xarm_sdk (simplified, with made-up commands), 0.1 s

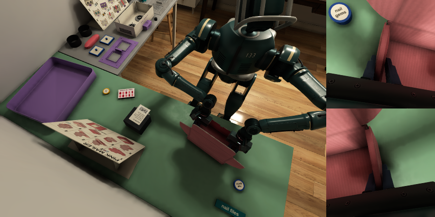R 475 -16 806, 44 -5 -90, -13 -99 -1, 9. L 508 205 815, 47 -6 -88, -13 -99 -1, 22. Base. Camera 849 40 1720, -38 -28 -88, -53 85 -4
right.set_servo_cartesian([474.8, -16.5, 805.6, -179.2, -26.1, -7.8])
right.set_gripper_position(72)
left.set_servo_cartesian([507.6, 204.9, 815.2, -179.6, -28.6, -7.7])
left.set_gripper_position(171)
base.move(0.0, 0.0, 0.0)

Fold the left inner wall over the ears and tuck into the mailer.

right.set_servo_cartesian([475.4, -17.9, 803.7, -179.0, -27.1, -8.2])
right.set_gripper_position(61)
left.set_servo_cartesian([509.2, 210.2, 814.3, -178.1, -28.4, -8.1])
left.set_gripper_position(142)
base.move(-0.1, 0.1, 0.0)
